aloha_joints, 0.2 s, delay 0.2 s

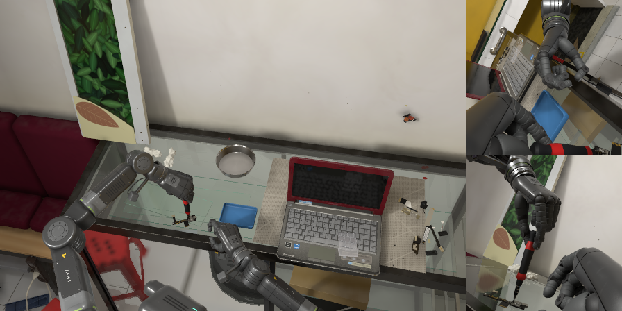R joints 46 31 -61 110 2 -22 72, 498 62 46, 38 72 -57, 62 26 74, 6, tips 17 32 106, 18 62 107, 7 44 75, -10 40 66, -21 39 60. L joints 100 38 -89 69 127 -72 -80, 567 153 122, 30 -10 -95, 22 97 -3, 3, tips 15 -34 124, 16 -58 125, 7 -45 63, -10 -43 56, -22 -41 51. Torso joints 373. Camera -336 -265 1422, 64 18 -75, 21 -98 -5
[1.740, 0.659, -1.550, 1.199, 2.214, -1.253, -1.402, 0.03, 0.015, -0.034, 0.124, 0.016, -0.058, 0.125, 0.007, -0.045, 0.063, -0.010, -0.043, 0.056, -0.022, -0.041, 0.051, 0.801, 0.545, -1.071, 1.913, 0.038, -0.385, 1.250, 0.06, 0.017, 0.032, 0.106, 0.018, 0.062, 0.107, 0.007, 0.044, 0.075, -0.010, 0.040, 0.066, -0.021, 0.039, 0.060, 0.373]

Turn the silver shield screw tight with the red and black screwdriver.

[1.698, 0.395, -1.469, 0.701, 2.275, -1.762, -2.008, 0.00, 0.017, -0.047, 0.120, 0.018, -0.045, 0.120, 0.007, -0.045, 0.063, -0.010, -0.043, 0.056, -0.022, -0.041, 0.052, 0.800, 0.546, -1.070, 1.914, 0.037, -0.384, 1.250, 0.06, 0.017, 0.032, 0.106, 0.018, 0.062, 0.107, 0.007, 0.044, 0.075, -0.010, 0.040, 0.066, -0.021, 0.039, 0.059, 0.373]
